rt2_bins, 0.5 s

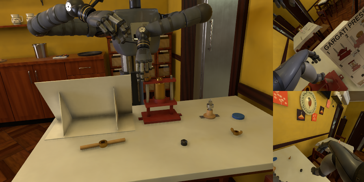R 526 -248 435, 21 54 -81, 93 15 34, 59, tips 15 10 124, 24 84 125, 6 84 125, -10 40 66, -22 39 60. L 408 -134 238, 0 0 -100, -90 43 0, 44, tips 17 -20 124, 24 -78 125, 6 -79 126, -10 -40 66, -22 -39 60. Camera 1201 -457 465, -89 33 -33, 37 93 -6

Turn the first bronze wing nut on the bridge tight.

0 128 128 128 128 128 128 98 128 128 128 128 128 128 128 128 128 128 128 128 128 128 128 120 138 128 128 128 128 121 128 132 128 128 128 128 128 128 128 128 128 128 128 128 128
